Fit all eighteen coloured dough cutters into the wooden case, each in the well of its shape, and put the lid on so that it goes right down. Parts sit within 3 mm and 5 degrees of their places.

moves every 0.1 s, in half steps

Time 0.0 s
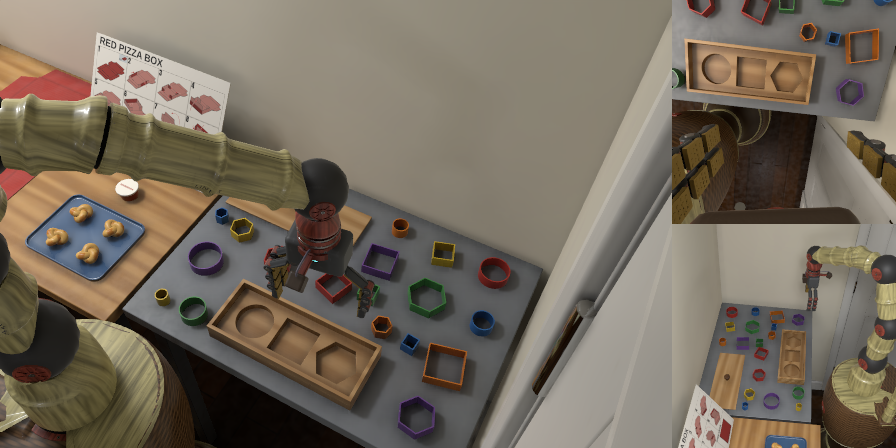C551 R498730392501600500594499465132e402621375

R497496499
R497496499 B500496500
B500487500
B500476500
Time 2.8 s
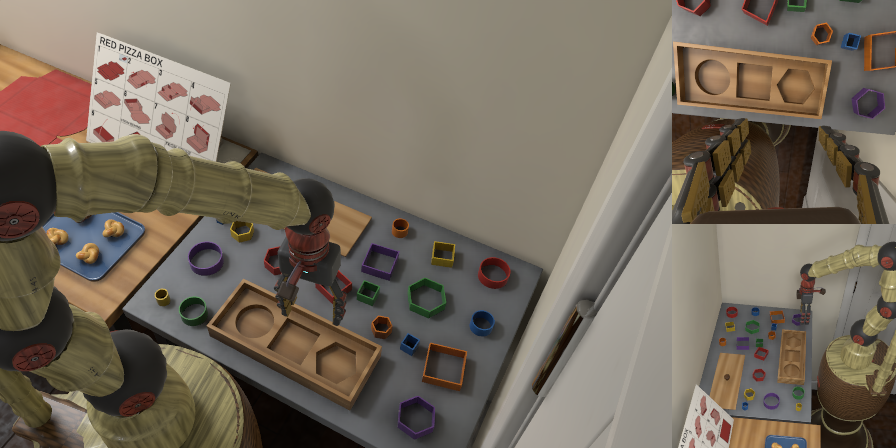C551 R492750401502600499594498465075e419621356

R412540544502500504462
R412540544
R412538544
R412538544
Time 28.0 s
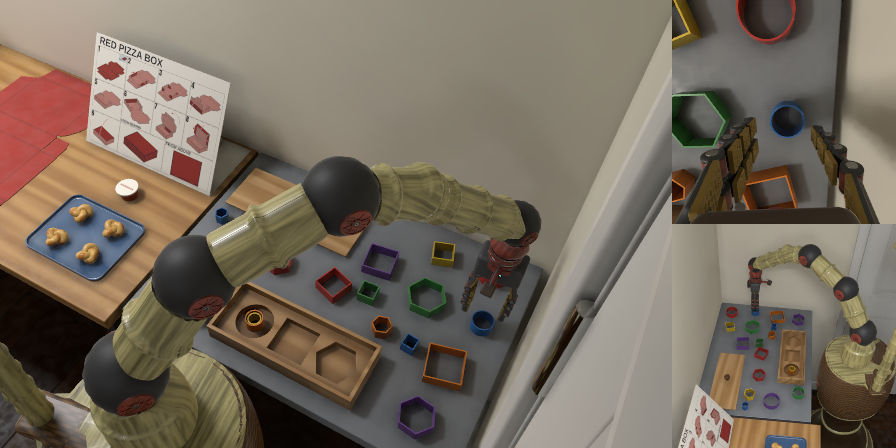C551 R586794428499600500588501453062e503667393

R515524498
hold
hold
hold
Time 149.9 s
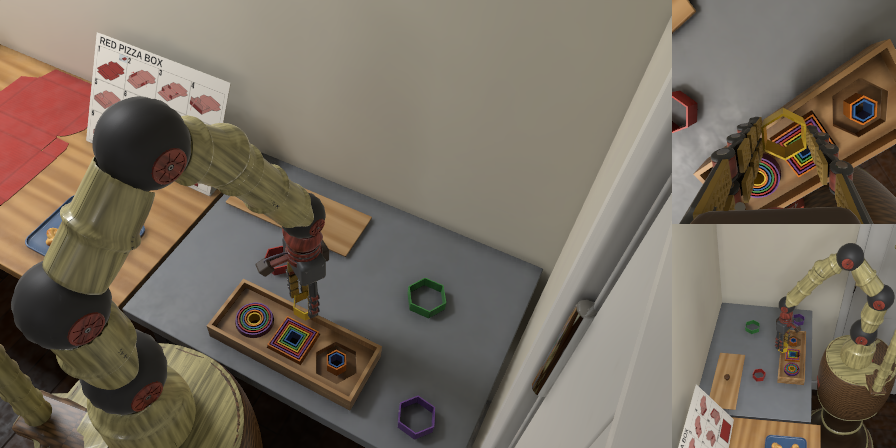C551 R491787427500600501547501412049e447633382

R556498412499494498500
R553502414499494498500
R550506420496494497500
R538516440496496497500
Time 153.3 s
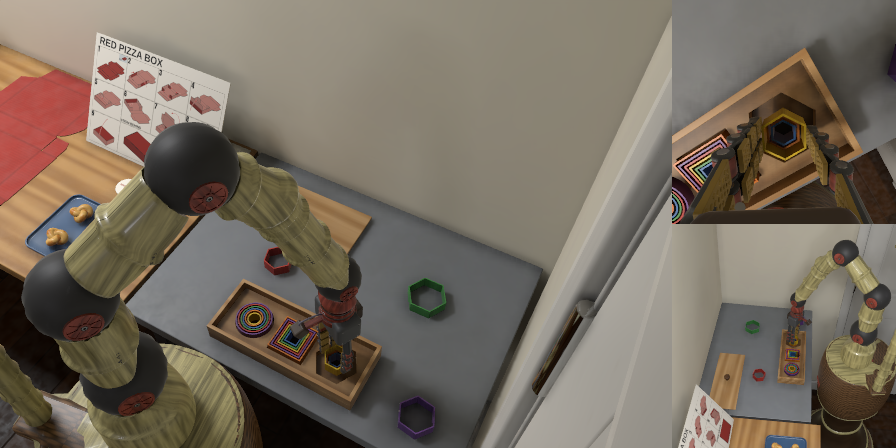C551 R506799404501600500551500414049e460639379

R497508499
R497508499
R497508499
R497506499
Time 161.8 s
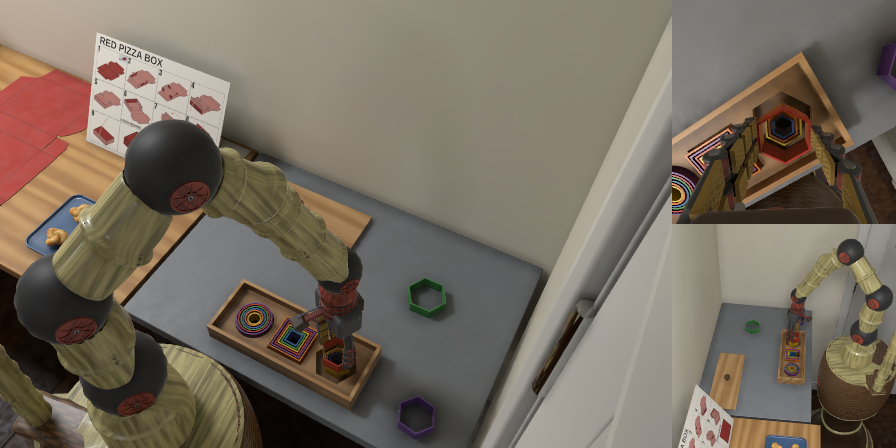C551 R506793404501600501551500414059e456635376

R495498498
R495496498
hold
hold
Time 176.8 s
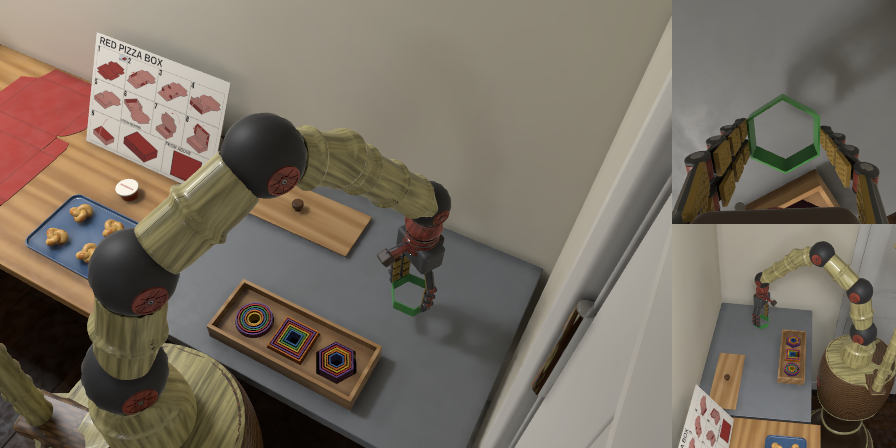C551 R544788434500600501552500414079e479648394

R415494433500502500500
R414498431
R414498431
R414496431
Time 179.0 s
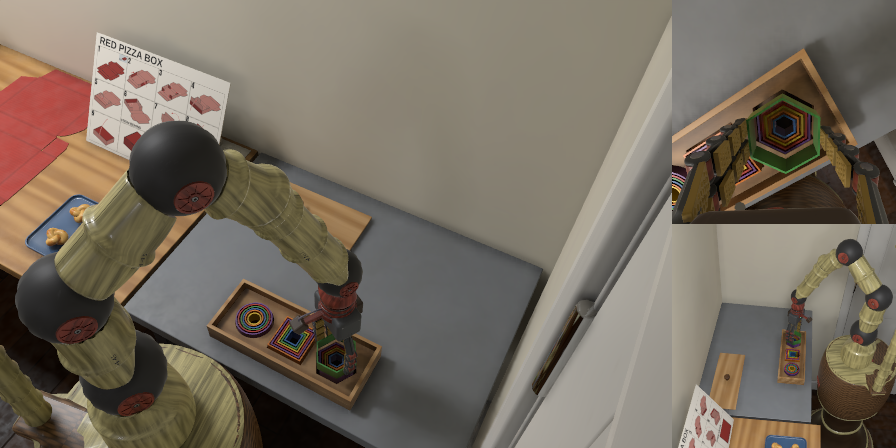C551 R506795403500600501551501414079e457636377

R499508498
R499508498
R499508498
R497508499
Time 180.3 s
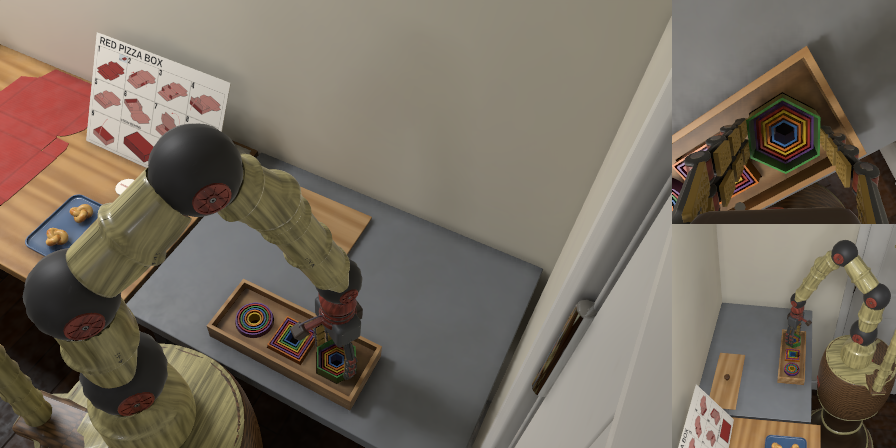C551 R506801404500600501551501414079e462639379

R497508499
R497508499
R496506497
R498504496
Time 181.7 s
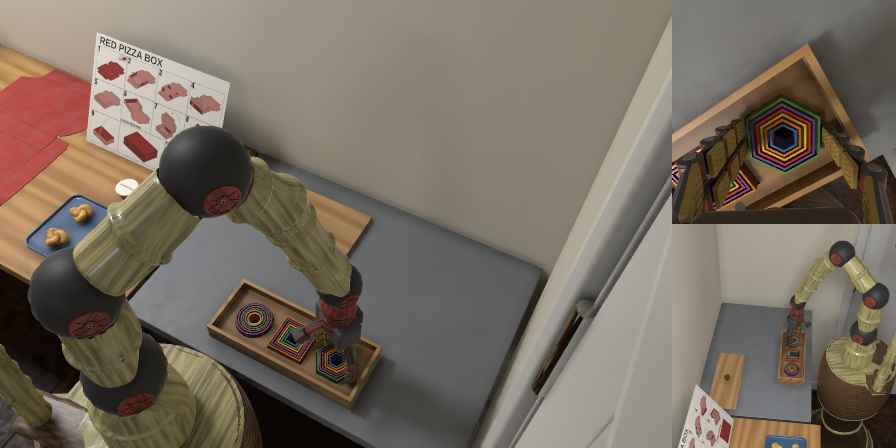C551 R506804403500600501551501414087e464641380

R497488499
R497466499
R495448512500498500500
R487442543500494500500
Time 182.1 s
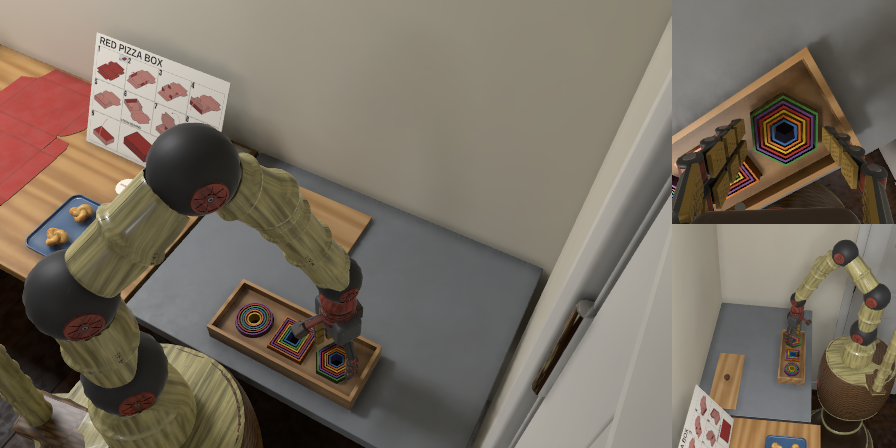C551 R506798404500600501551501414087e459638378

R481452572500488500460
R481470593500486500460
R478488601500486500460
R479496603501486502500
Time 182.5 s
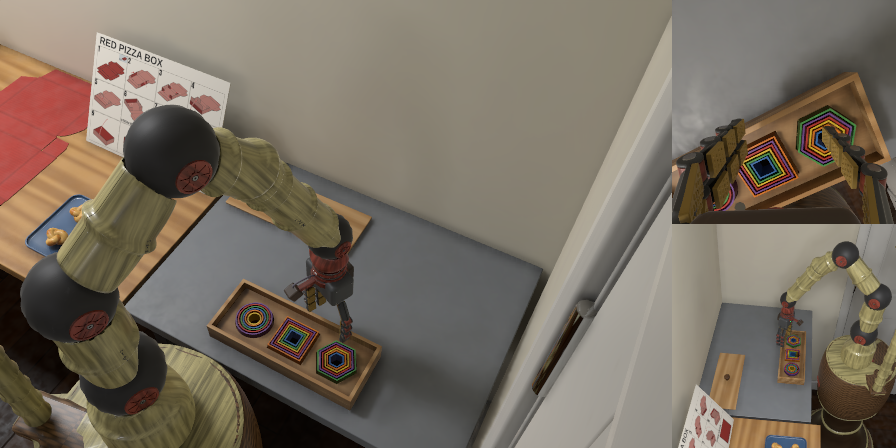C551 R502791423501600500559499419087e455636385

R475498600501484502500
R477498599503484501460
R475498600503484501500
R476498602503486501500
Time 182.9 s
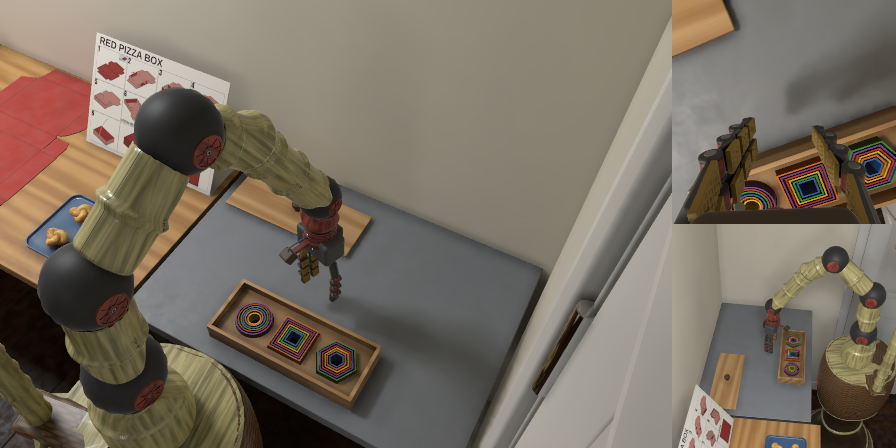C551 R497791445501600500568499427060e454639396

R477498604503486501500
R479498603503484501500
R478498601501484502500
R476498602501486502500
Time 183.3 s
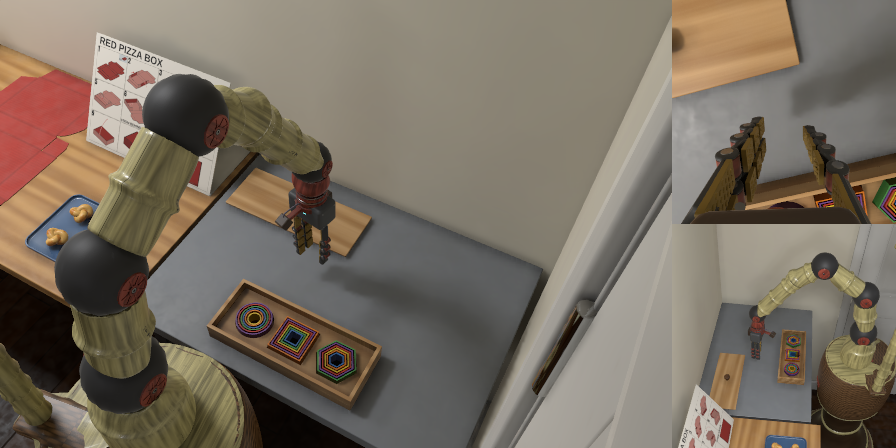C551 R492791467500600499576499435044e454644408

R476498602503486501500
R478498601503484501500
R478498601503484501500
R479498603503484501500
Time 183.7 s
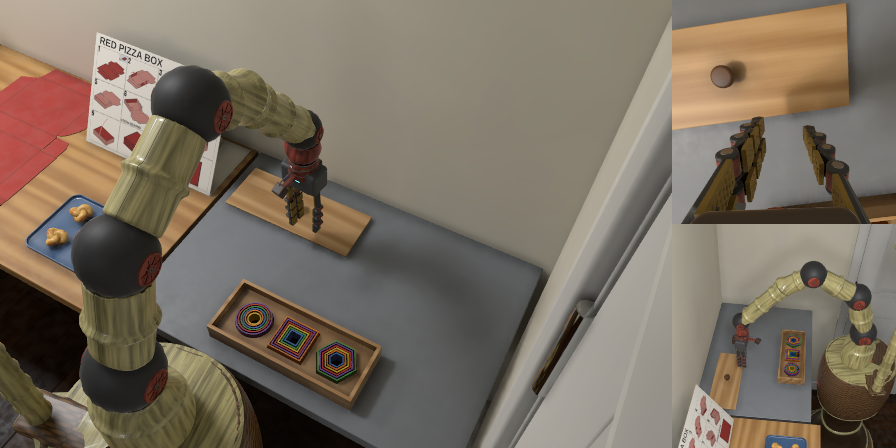C551 R487791490500600499583499444044e453650420

R479502598502486499500
R481506590502490499500
R482512571503494501500
R491522542
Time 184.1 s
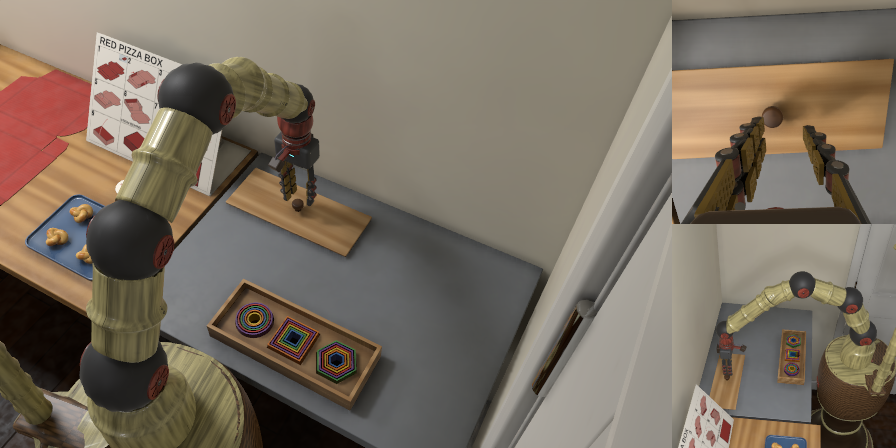C551 R483793509500600499587499450044e452659432

R496524514
hold
R503500496
hold
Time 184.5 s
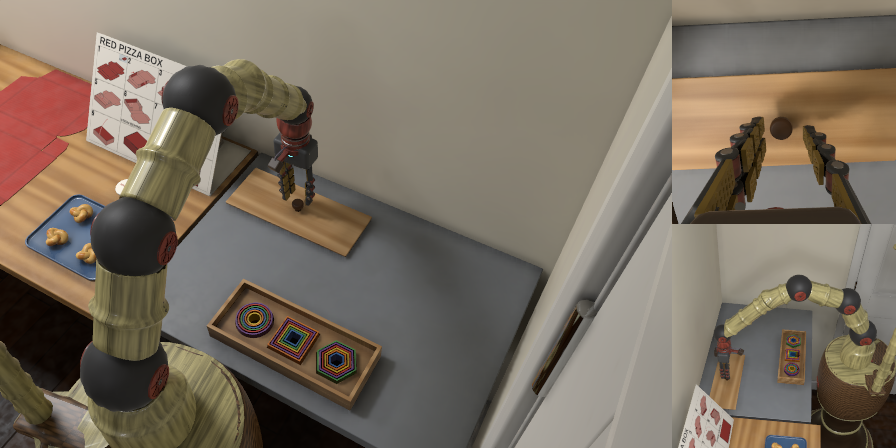C551 R482796511500600500587500451044e452661434

hold
hold
hold
R503496496
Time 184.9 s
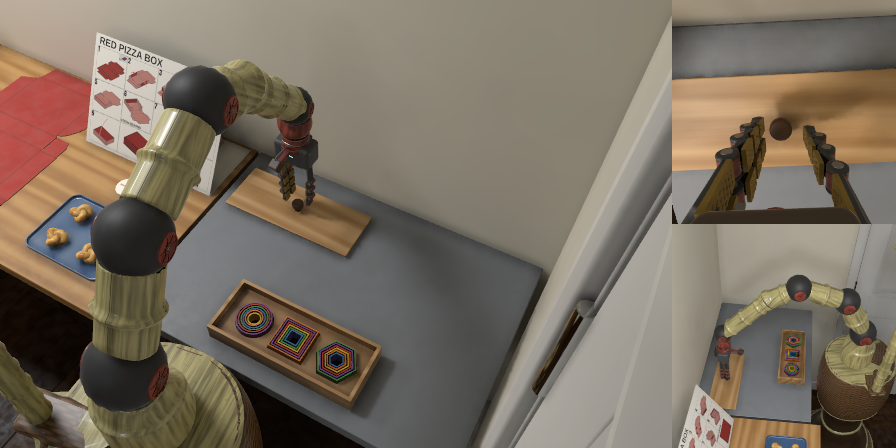C551 R482796511500600500587500450044e452661434

hold
R503496496
hold
hold
R496514500
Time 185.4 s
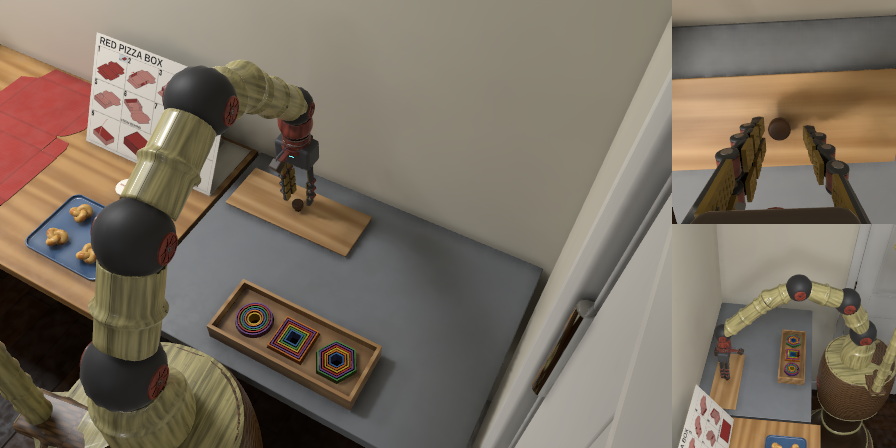C551 R483796511500600500587500450044e452661434

R489532501
R491536500
R497526499500500500477
R501514497
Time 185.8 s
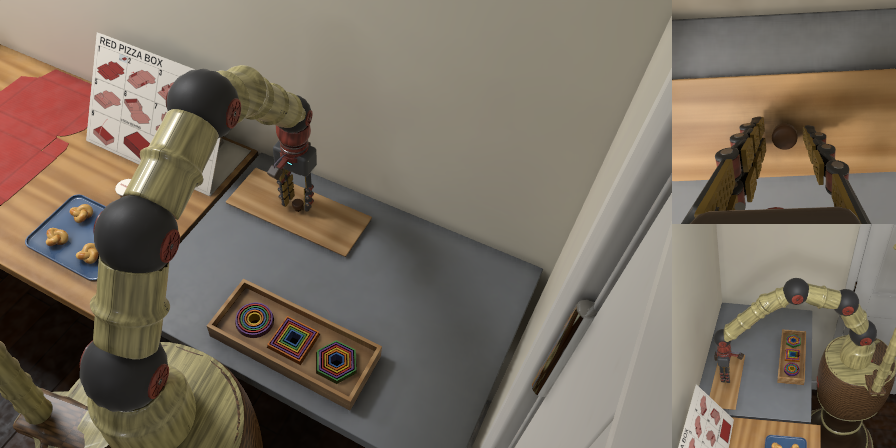C551 R481803512500600500587500450044e453665437

R500504496
R501496497
hold
hold
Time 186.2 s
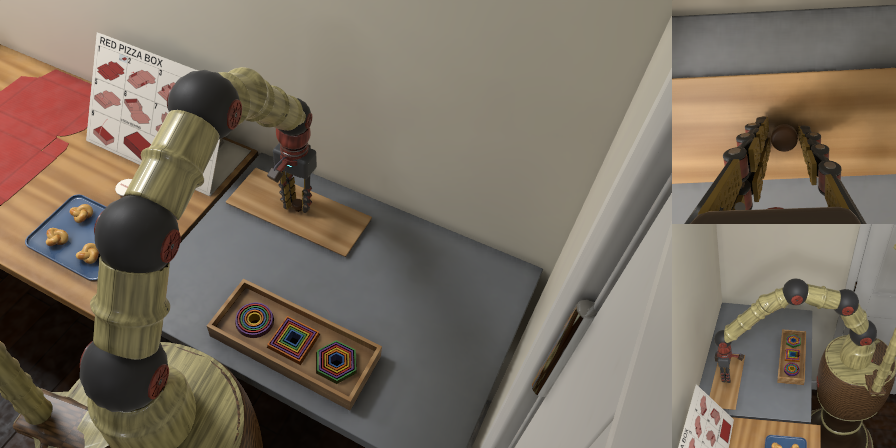C551 R481804512500600500587500450030e453666437

hold
hold
hold
R501472497
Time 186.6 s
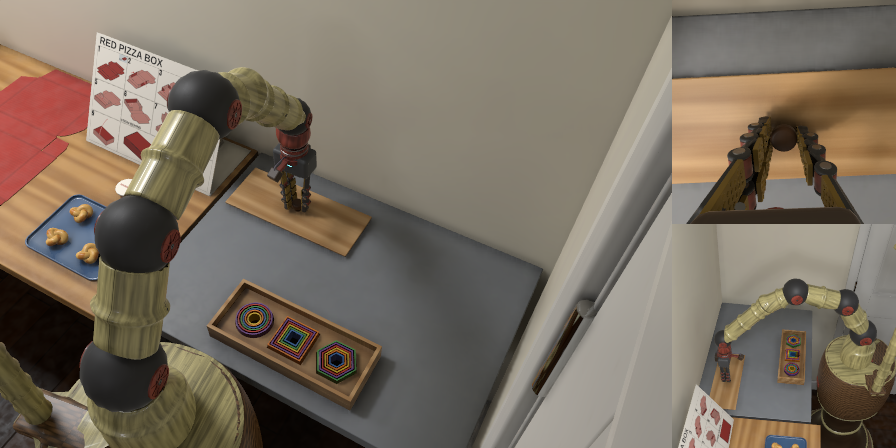C551 R481804512500600500587500450028e453666437

R502444495
R501418486
R501412465
R503428439
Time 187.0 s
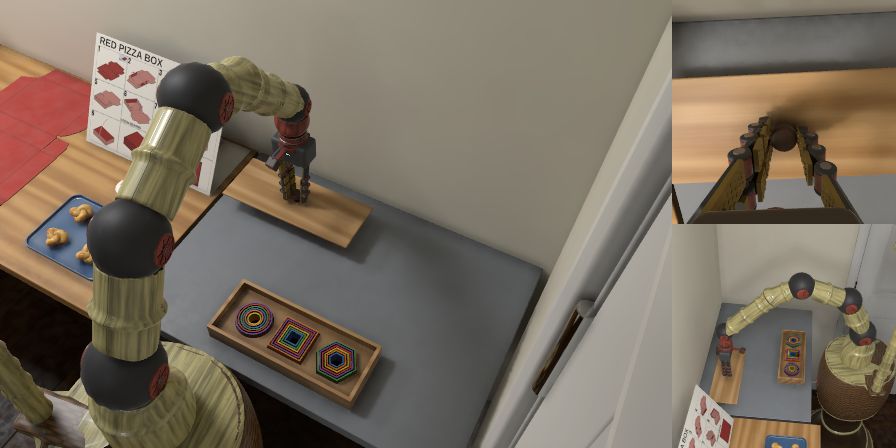C551 R481789507500600501587500451028e450653427

R505454415500500500500
R505480401500500500500
R505488401
R506494399
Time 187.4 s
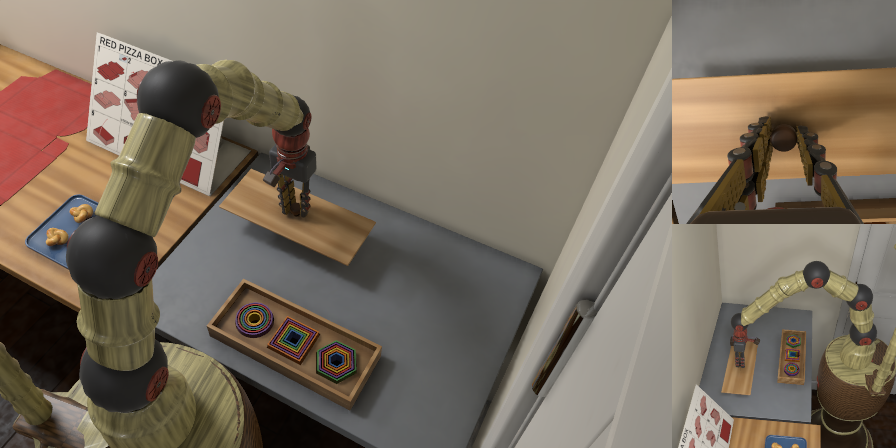C551 R482785489500600501587500451028e449646416

R504494400500500500500
R504496400
R504494400
R504494400
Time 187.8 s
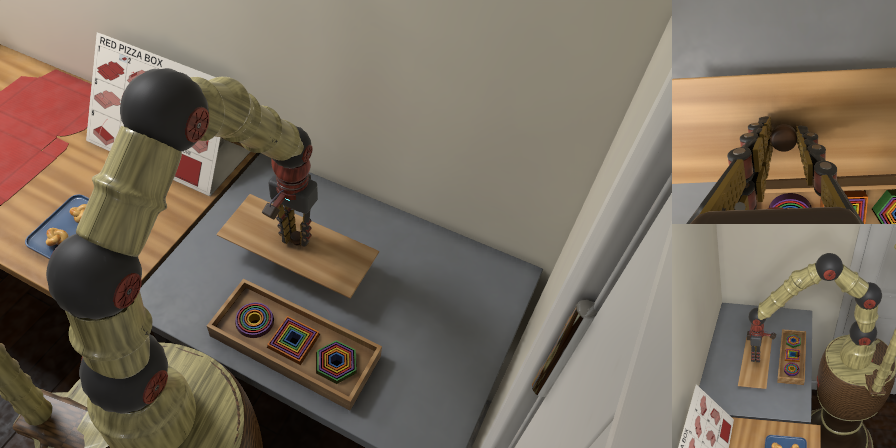C551 R483785468501600502587501451028e448639403

R504494400500500500500
R502496401
R502496401
R502494401
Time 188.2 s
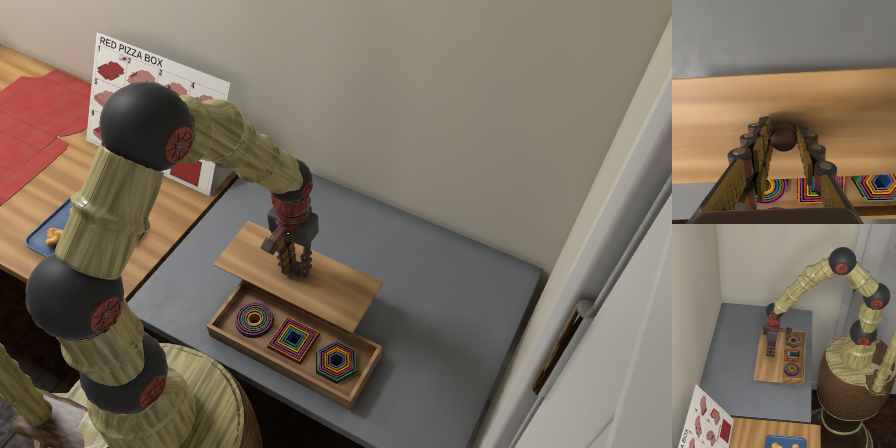C551 R484785447501600503587501451028e445635391

R502496401499500498500
R503496402
R503500407500500500500
R502508428e496500472
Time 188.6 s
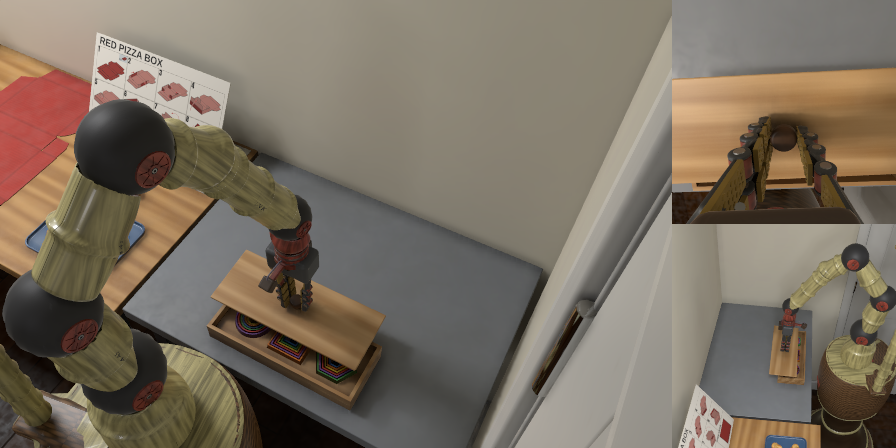C551 R485786426501600504587501451028e442631379

R501514452e503506489
R501512477e506508503
R501506493e508506507
R501502497e507504508
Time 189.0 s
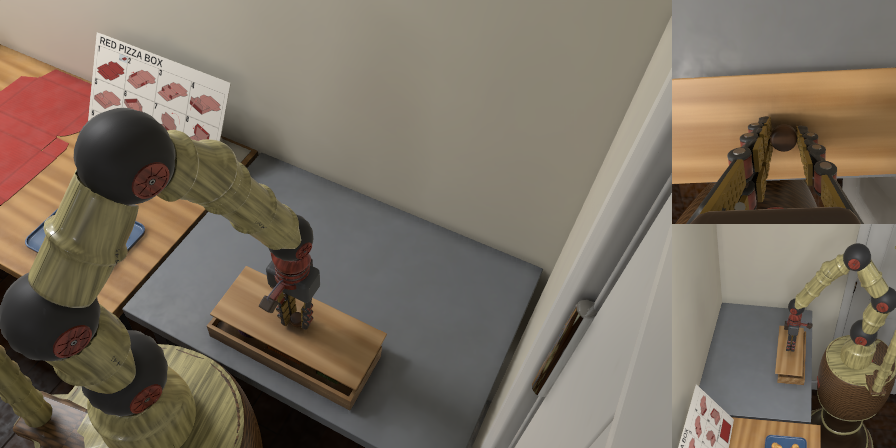C551 R485789420501600503587501451028e443633378

R499500498e503502505
Re502502504
hold
hold
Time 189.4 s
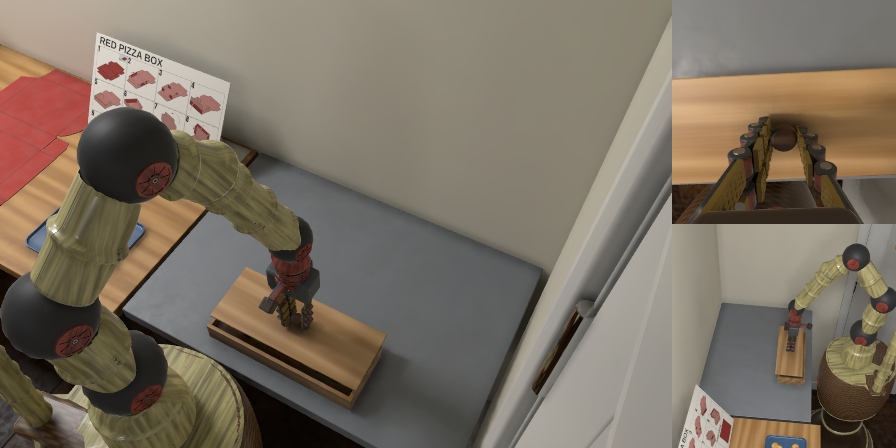C551 R485790420501600503587501451028e443633378

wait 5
R497494499
hold
hold
hold
R498496496
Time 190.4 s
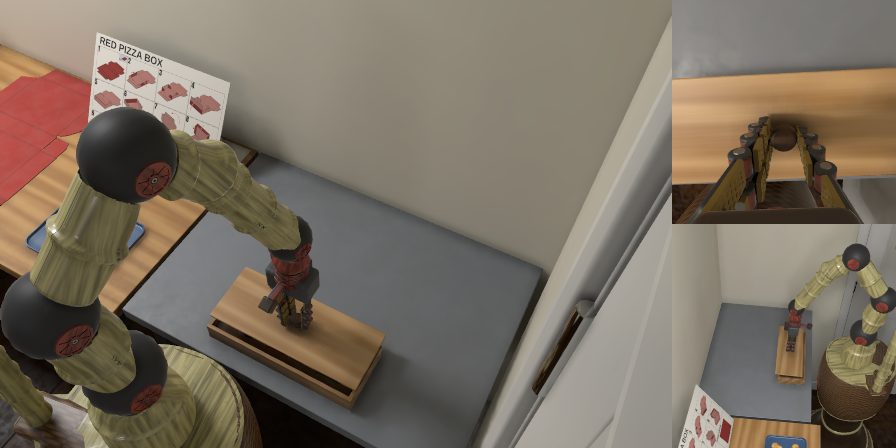C551 R485790420501600503587501451028e443633378

R496498493
R492500490
R491500489
R491500489
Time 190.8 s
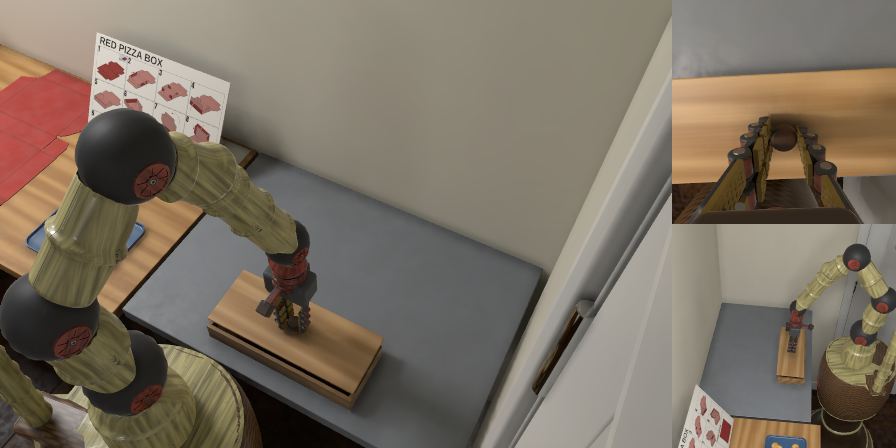C551 R483791418501600503587501451028e443633378

R492500490
R493500492
R494502494
R497504495
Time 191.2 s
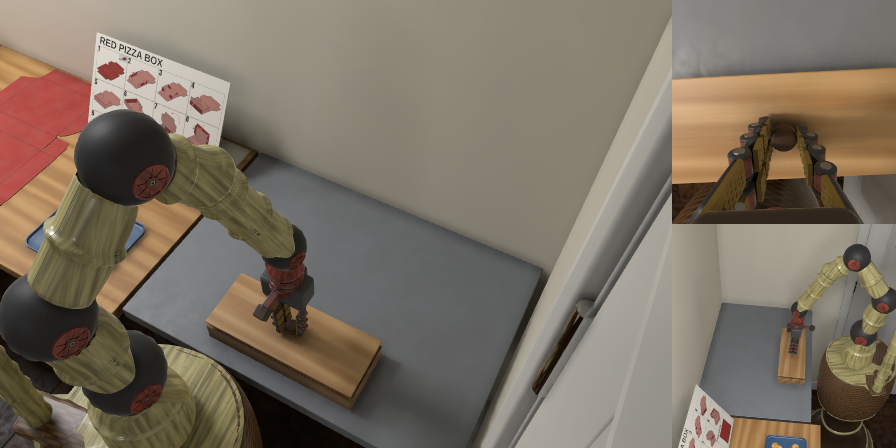C551 R482793417501600503587501451028e443633378

R500504496
R502500495
R501498493
R500500496496500500500
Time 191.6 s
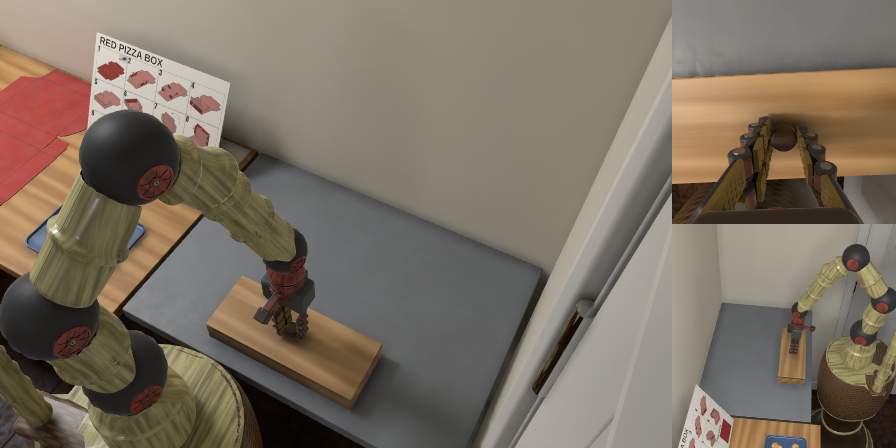C551 R483793416501600503587501450028e444634378

R500502500493500499500
R498504501
R498502501
hold
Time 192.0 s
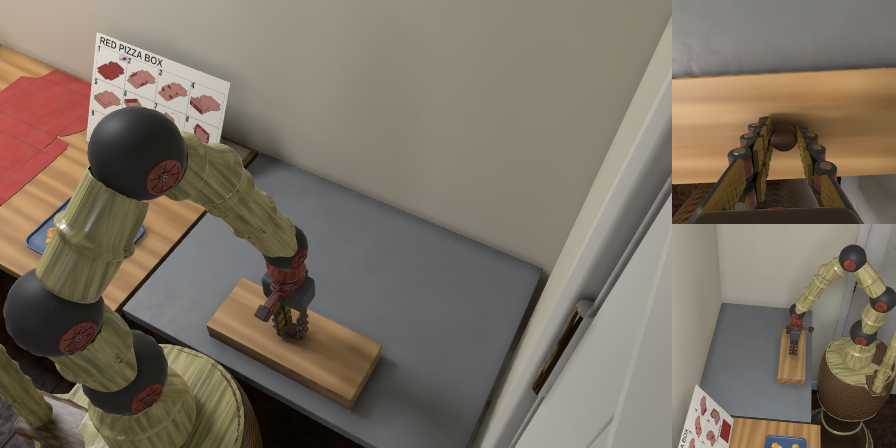C551 R483795417501600500587499451028e445634381

hold
R499494498
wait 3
R499498498500500500516
hold
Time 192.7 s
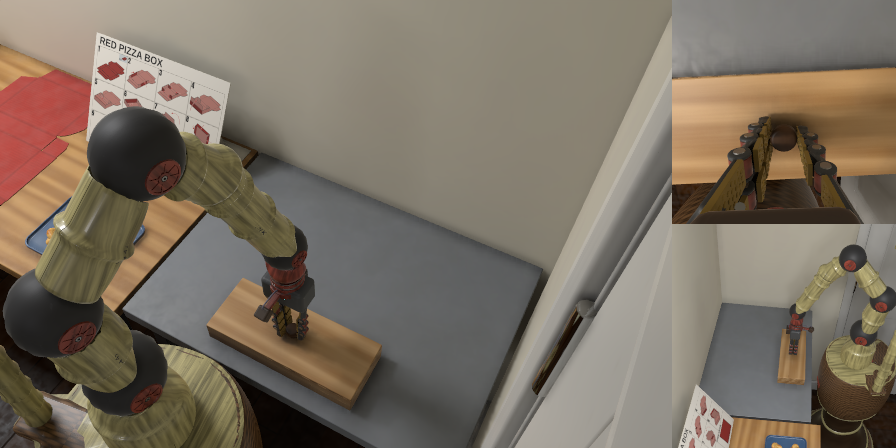C551 R483795417501600500587499451028e445634381

hold
hold
hold
hold
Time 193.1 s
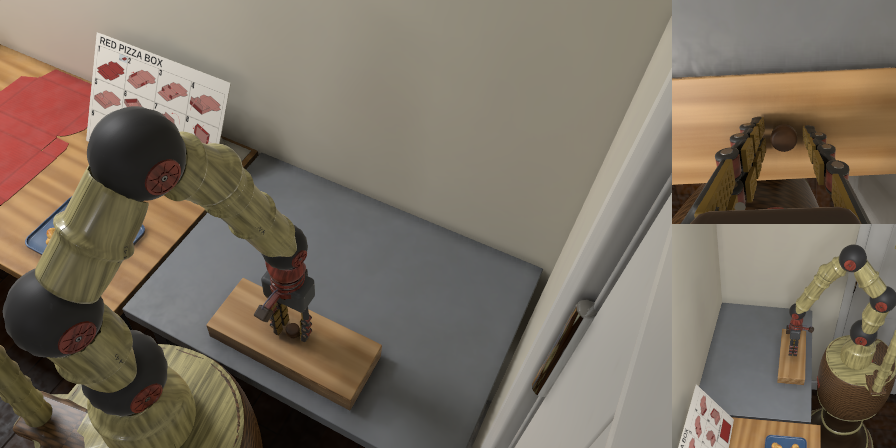C551 R483795417501600500587499451044e445634381

R499490498
R501470497
R501448497
R499436498
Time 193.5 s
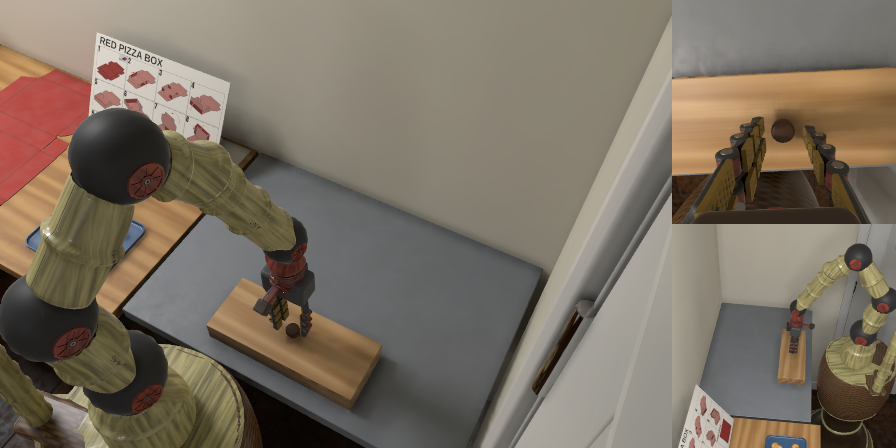C551 R483787417501600500587499451044e441632377

R499434498
R499434498
R500434500
R502434499
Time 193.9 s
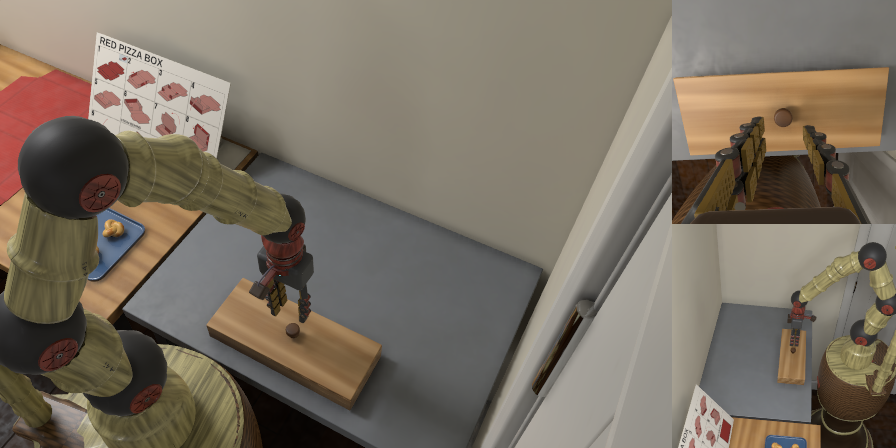C551 R483773417501600500587499451044e433627368

R501442497
R499466498
R500488500
hold
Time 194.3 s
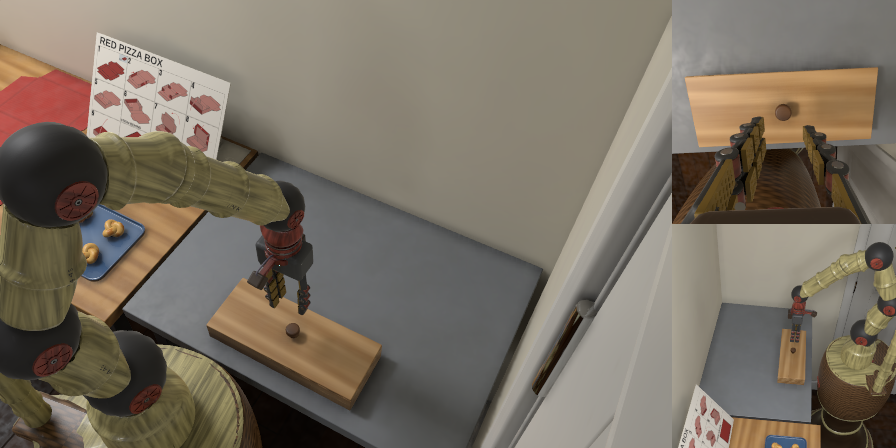C551 R483767417501600500587499451044e428625364

hold
hold
hold
hold
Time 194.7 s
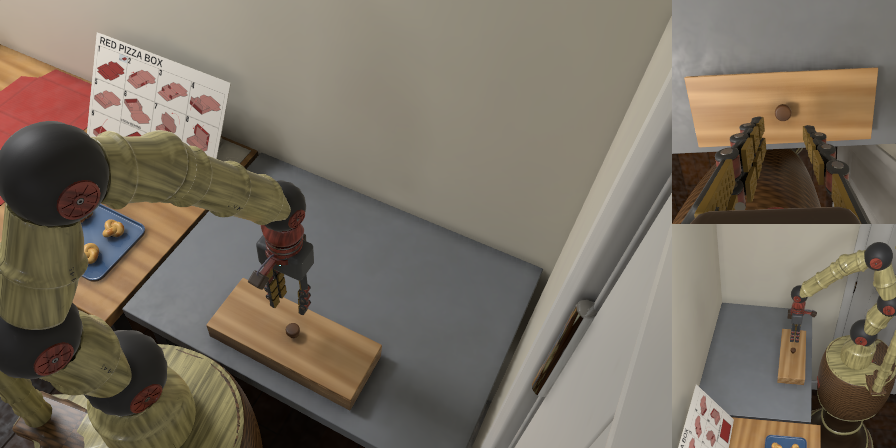C551 R483768417501600500587499451044e428625364

hold
hold
hold
hold
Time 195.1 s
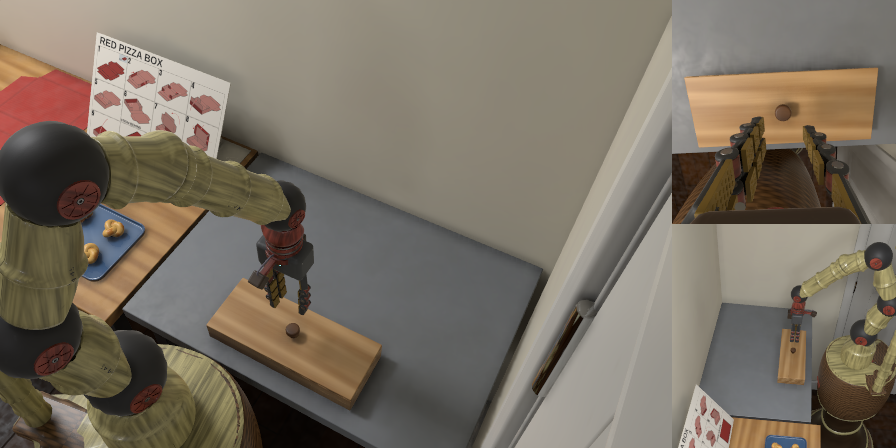C551 R483768417501600500587499451044e429625364

hold
hold
hold
hold
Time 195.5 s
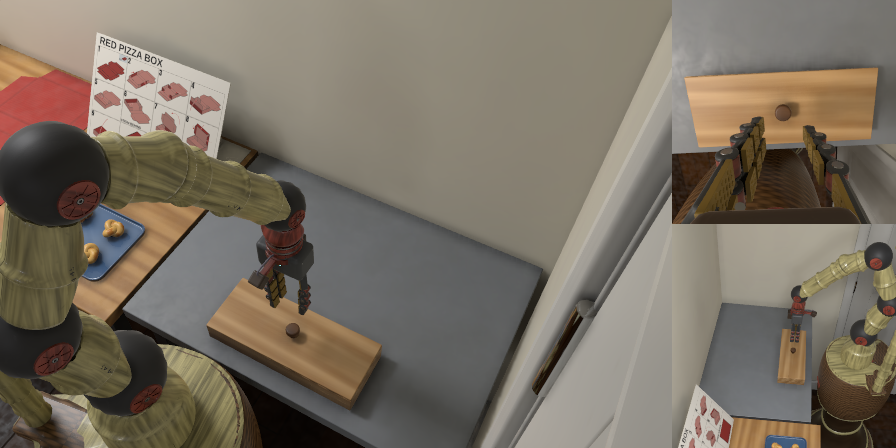C551 R483768417501600500587499451044e429625364

done
